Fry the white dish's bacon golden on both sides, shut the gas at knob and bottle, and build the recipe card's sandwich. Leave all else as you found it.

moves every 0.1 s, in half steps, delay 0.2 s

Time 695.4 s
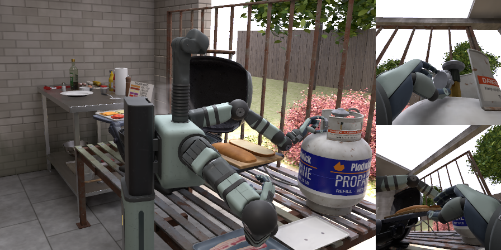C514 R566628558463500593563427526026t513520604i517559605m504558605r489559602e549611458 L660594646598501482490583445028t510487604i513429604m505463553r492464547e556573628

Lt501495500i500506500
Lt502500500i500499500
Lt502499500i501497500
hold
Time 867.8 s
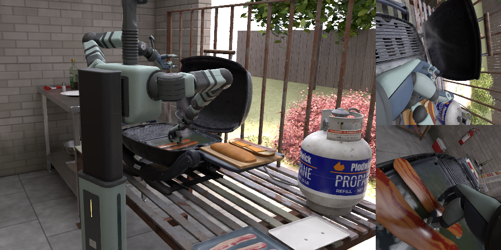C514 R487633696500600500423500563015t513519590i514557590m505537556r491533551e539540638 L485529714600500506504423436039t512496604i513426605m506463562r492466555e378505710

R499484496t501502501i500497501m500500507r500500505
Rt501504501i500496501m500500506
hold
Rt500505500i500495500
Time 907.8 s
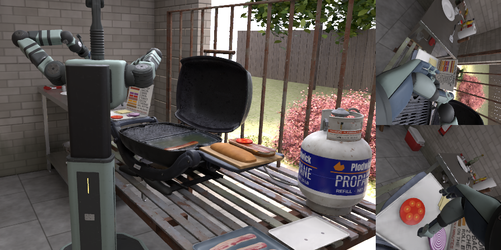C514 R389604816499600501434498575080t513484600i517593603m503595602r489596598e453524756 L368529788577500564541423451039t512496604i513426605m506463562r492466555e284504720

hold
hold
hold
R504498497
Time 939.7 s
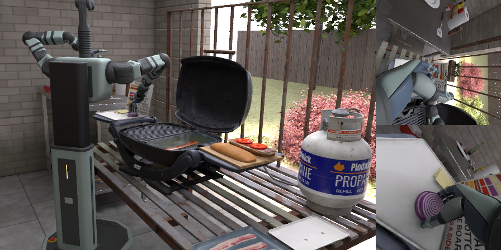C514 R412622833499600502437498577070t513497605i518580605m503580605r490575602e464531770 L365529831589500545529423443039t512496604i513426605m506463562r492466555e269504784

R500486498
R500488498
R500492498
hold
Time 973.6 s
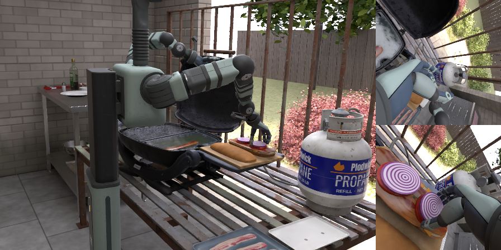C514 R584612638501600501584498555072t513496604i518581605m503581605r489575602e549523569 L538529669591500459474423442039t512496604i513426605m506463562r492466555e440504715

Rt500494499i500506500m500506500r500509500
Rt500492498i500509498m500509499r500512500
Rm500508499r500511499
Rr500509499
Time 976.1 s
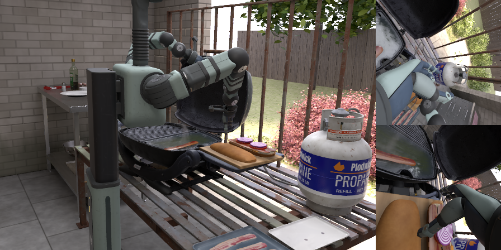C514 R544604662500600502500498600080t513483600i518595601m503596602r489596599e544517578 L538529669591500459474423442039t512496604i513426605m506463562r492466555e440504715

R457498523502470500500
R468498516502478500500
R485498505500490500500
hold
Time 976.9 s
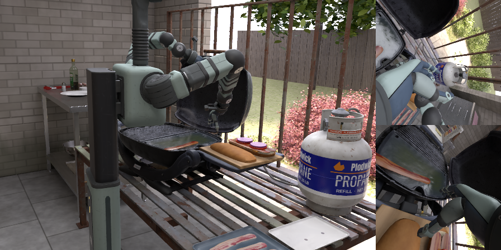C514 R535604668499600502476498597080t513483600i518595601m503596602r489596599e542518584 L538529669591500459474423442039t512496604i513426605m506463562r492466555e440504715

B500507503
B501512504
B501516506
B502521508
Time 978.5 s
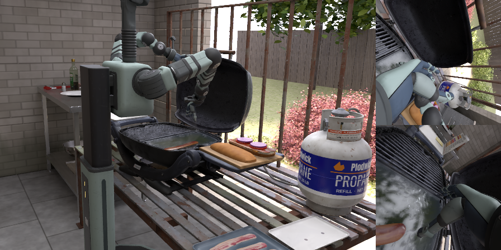C514 R502604732499600502463498593080t513483600i518595601m503596602r489596599e521519650 L505529733596500473482423439039t512496604i513426605m506463562r492466555e402504764

B503562523
B503564523
B503565524
B503565524
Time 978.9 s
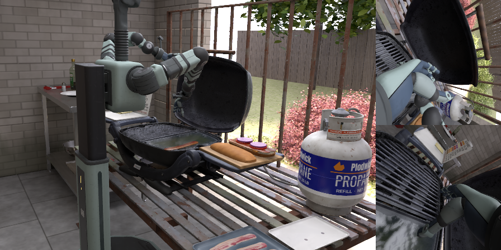C514 R485604757499600502457498590080t513483600i518595601m503596602r489596599e507518680 L487529759598500479486423438039t512496604i513426605m506463562r492466555e380504786

B503565524
B503564524
B503564524
B503563523
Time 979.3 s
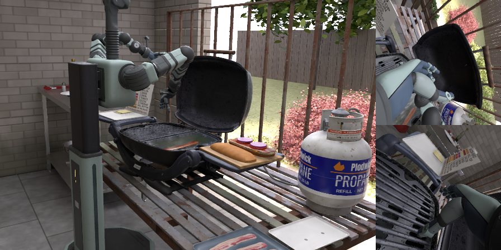C514 R462604786499600502451498587080t513483600i518595601m503596602r489596599e491518711 L465529788599500486491423437039t512496604i513426605m506463562r492466555e356504808

B503561522
B503559522
B503557521
B503555520
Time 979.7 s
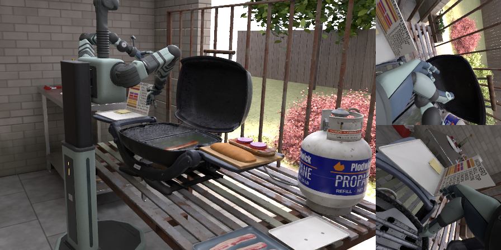C514 R436604816499600501444498583080t513483600i518595601m503596602r489596599e473518739 L439529818600500493496423436039t512496604i513426605m506463562r492466555e332504826

B503553519
B503549519
B503546517
B502542516
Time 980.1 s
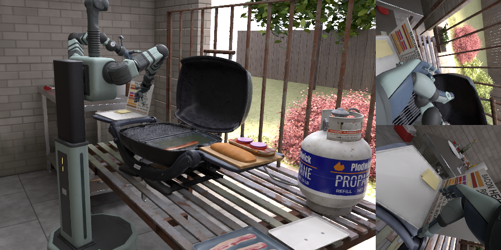C514 R417604834499600501440498580080t513483600i518595601m503596602r489596599e456518763 L420529837600500499499423436039t512496604i513426605m506463562r492466555e310504841

B502539514
B502534513
B502530511
B502526509
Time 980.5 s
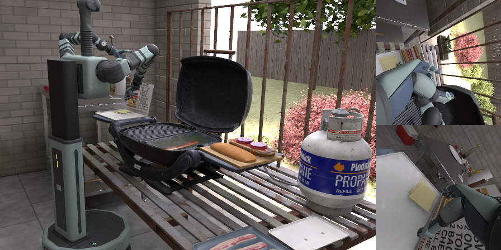C514 R400604850499600501436498577080t513483600i518595601m503596602r489596599e443518779 L402529852600500503502423436039t512496604i513426605m506463562r492466555e294504851

B501522508
B501517506
B501512505
B501507503
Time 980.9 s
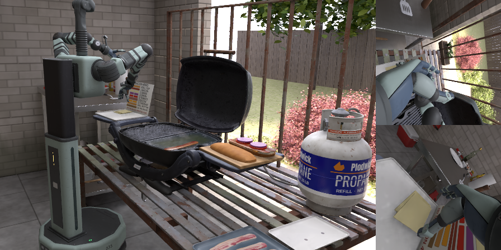C514 R388604860499600501434498575080t513483600i518595601m503596602r489596599e435518788 L391529862600500506504423436039t512496604i513426605m506463562r492466555e284504856

hold
hold
hold
hold
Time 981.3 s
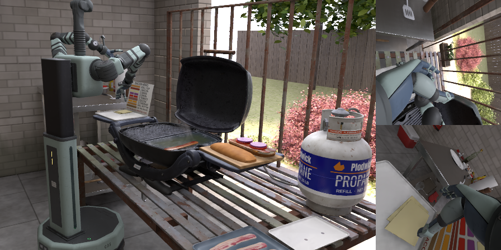C514 R387604861498600501433498575080t513483600i518595601m503596602r489596599e433518790 L389529863600500507504423436039t512496604i513426605m506463562r492466555e282504857

hold
hold
hold
hold
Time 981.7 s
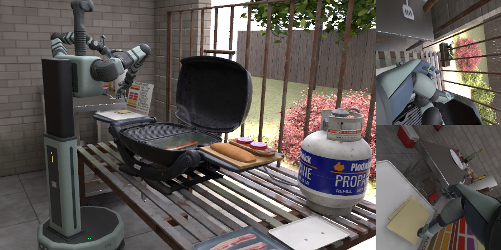C514 R387604861498600501433498575080t513483600i518595601m503596602r489596599e433519790 L389529863600500507504423436039t512496604i513426605m506463562r492466555e282504857

hold
hold
hold
hold
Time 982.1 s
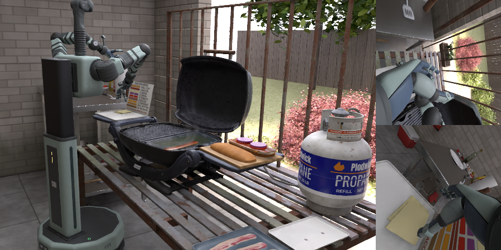C514 R387604861498600501433498575080t513483600i518595601m503596602r489596599e433519790 L389529863600500507504423436039t512496604i513426605m506463562r492466555e282504857

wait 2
R501498496
hold
R502498498
hold
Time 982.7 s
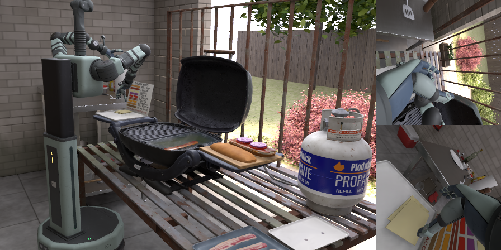C514 R387604861498600501433498575080t513483600i518595601m503596602r489596599e433518790 L389529863600500507504423436039t512496604i513426605m506463562r492466555e282504858

hold
R508522488500498500500t500502501i500498501m500498501r500499501
R515544481500494500500t500504501i500496501m500499500r500498501
R517558479500494500500t500511504i500493503m500497501
R515562483500494500500t500501501i500499500m500499501
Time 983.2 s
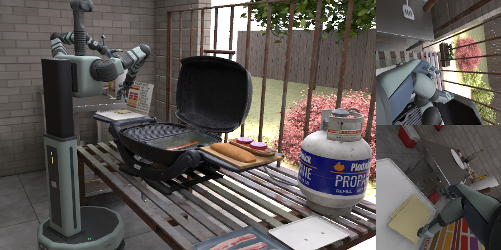C514 R388609859498600501432498573080t513485601i518593602m503595602r489595599e435521790 L389529863600500507504423436039t512496604i513426605m506463562r492466555e282504858

R510552488i500502499
R503536493
R499524496t500498499
R497518496
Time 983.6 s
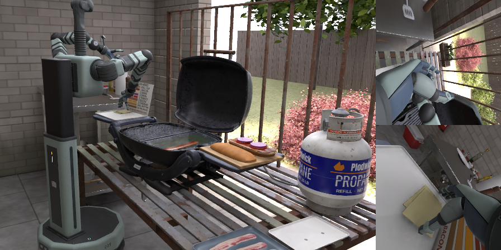C514 R391621857498600501430498571080t513486602i518593602m503594603r489594600e436528792 L389529863600500507504423436039t512496604i513426605m506463562r492466555e282504858

R500508498
hold
hold
hold
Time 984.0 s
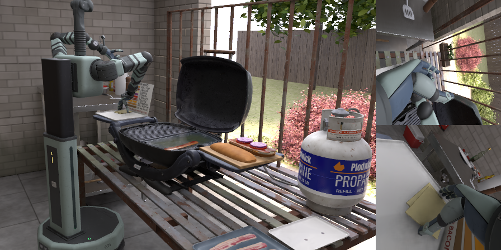C514 R390623857498600501430498571080t513486601i518593602m503594603r489594600e436530793 L389529863600500507504423436039t512496604i513426605m506463562r492466555e282504857

Rt500503502i500498502m500496502r500498502
R500498498t500507503i500495503m500493502r500494503
R498500498t500510503i500491504m500490502r500491502
R498500500t500505502i500493503m500495501
R498498500t500498499m500496500
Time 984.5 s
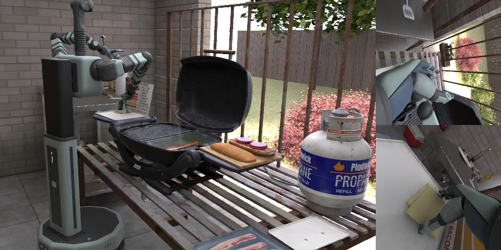C514 R390623857498600501430498571080t513490603i518589604m503588605r489589602e435530793 L389529863600500507504423436039t512496604i513426605m506463562r492466555e282504857

R498498498m500499500r500496500
R498498498t500503501m500499500
R498498498t500506501i500498500m500499500
Rt500507502
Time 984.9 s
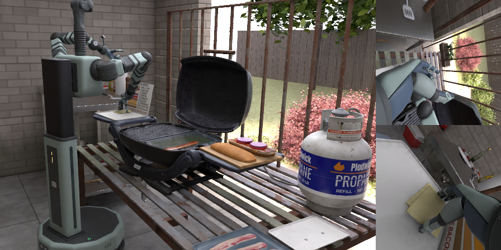C514 R390623858498600501430498571080t513489603i518584606m503585605r489583602e435530793 L389529863600500507504423436039t512496604i513426605m506463562r492466555e282504858

Rt500509502i500496500m500495500r500498500
Rt500507502i500497500r500495500
hold
Rt500505501i500499499m500498500r500496500
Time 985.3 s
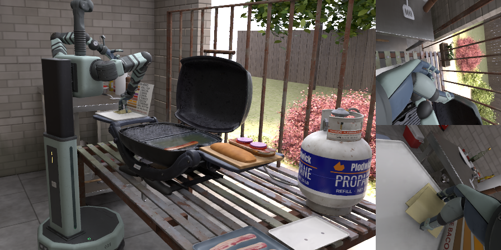C514 R390623858498600501430498571072t513495605i517578607m503581605r489579602e435530793 L389529863600500507504423436039t512496604i513426605m506463562r492466555e282504857

Rt500505501i500500499
Ri500501499
R500498498t500505501i500501499
R498498500i500501499
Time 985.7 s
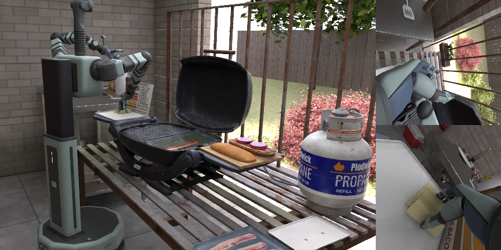C514 R390622858498600501430498571069t513496605i517577607m503580605r489577602e435530793 L389529863600500507504423436039t512496604i513426605m506463562r492466555e282504858

Ri500501499
R498498498i500502499
R498498498i500502499
R498498500i500502499
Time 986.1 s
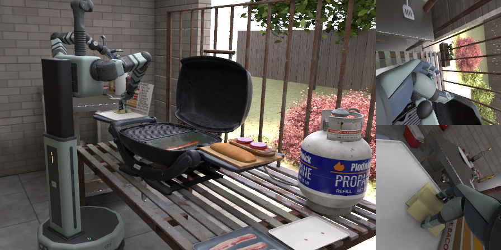C514 R389622858499600501430498571068t513497605i517576608m503580605r489577602e435530793 L389529863600500507504423436039t512496604i513426605m506463562r492466555e282504858

Ri500502499
Ri500502499
Ri500502498
hold
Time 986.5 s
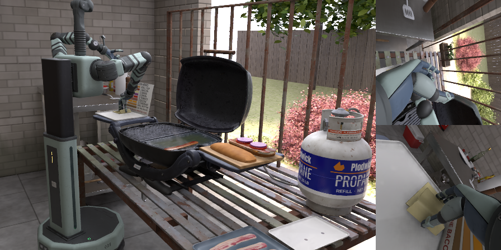C514 R389622859498600501430498571067t513498605i517576608m503580605r489577602e434530794 L389529863600500507504423436039t512496604i513426605m506463562r492466555e282504857

hold
Ri501500499m500498500r500499500
R501498496t500504500i500499500r500498500
Ri500498500m500498500
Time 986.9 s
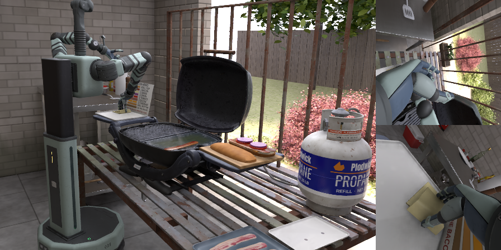C514 R389622859498600501430498571067t513499606i517578606m503579605r489577602e434530794 L389529863600500507504423436039t512496604i513426605m506463562r492466555e282504857

R501498496m500498500r500498500
R503498493t500503500i500497500r500498500
Rt500503500m500498500r500498500
Rt500503500i500497500m500498500r500498500
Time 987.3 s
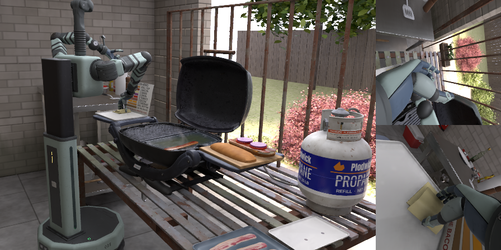C514 R390622858498600501430498571062t513502606i517576606m503577605r489574602e435530793 L389529863600500507504423436039t512496604i513426605m506463562r492466555e282504857

R501500496m500498500
Rt500503500i500497500m500498500r500498500
Rt500503500m500498500
Ri500497500m500498500r500498500
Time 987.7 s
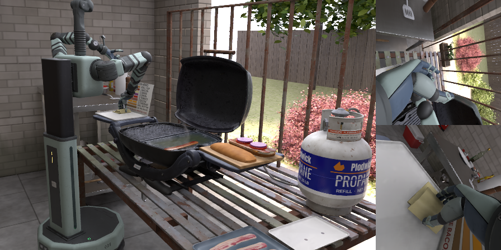C514 R390622858498600501430498571059t513504605i517575606m503576605r489572602e435530793 L389529863600500507504423436039t512496604i513426605m506463562r492466555e282504857

Rt500503500i500497500m500498500
Rt500502500i500498500
Rt500501500i500499500m500499500r500501500
Rt500499500i500501500m500501500
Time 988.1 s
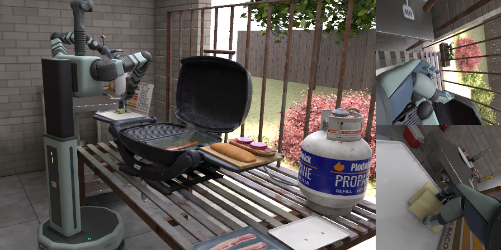C514 R390622858498600501430498571057t513504605i517574605m503574605r489571602e435530793 L389529863600500507504423436039t512496604i513426605m506463562r492466555e282504858

Ri500502500m500502500r500502500
Rt500498500i500502500m500503500r500502500
Ri500502500r500502500
R502498498t500496500i500504500m500504500r500504500
Rt500492499i500509500m500509500r500509500
Rt500488498i500509500m500512500r500512500
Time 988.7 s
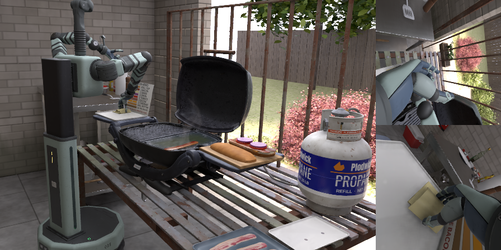C514 R390622858498600501430498571061t512502605i517576605m503577605r489573602e435530793 L389529863600500507504423436039t512496604i513426605m506463562r492466555e282504857

Rt500486496i500512498m500512499r500516499
hold
Rt500495498
hold
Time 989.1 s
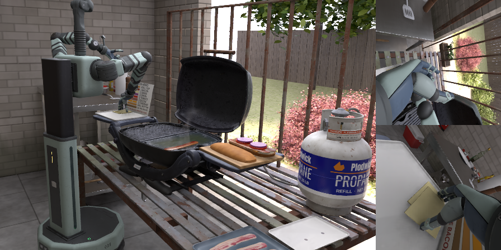C514 R390622858498600501430498571080t512490603i517588604m503590605r489588602e435530793 L389529863600500507504423436039t512496604i513426605m506463562r492466555e282504857

hold
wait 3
R499500496502500500500
R499502496
R501504496502500502500
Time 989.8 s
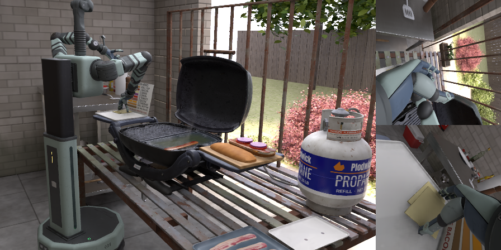C514 R390622858499600502430498571080t512487602i517590604m503592604r489592601e435530793 L389529863600500507504423436039t512496604i513426605m506463562r492466555e282504857

hold
R502502498502500502500
R500502498
hold
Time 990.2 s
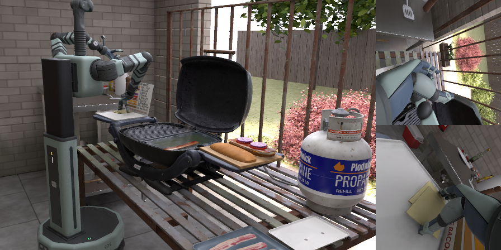C514 R390623858498600503430496571080t512487602i517590604m503592604r489592601e436531793 L389529863600500507504423436039t512496604i513426605m506463562r492466555e282504857

hold
hold
Rt500503502i500496502m500496501r500496501
Rt500507503i500494502m500495501r500495501
Rt500510503m500495501
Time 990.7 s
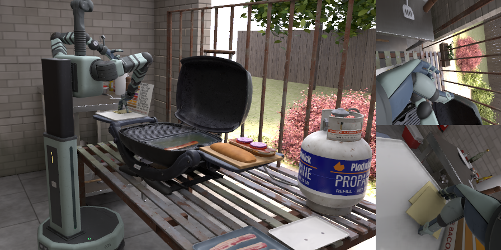C514 R390623858497600503430496571080t512487602i517590604m503592604r489592601e436531793 L389529863600500507504423436039t512496604i513426605m506463562r492466555e282504857

Rt500505501i500496500m500495500r500496500
Rt500498499i500499500m500495500r500495500
Ri500501500m500495500r500495500
Rt500507502i500499501m500501500r500495500
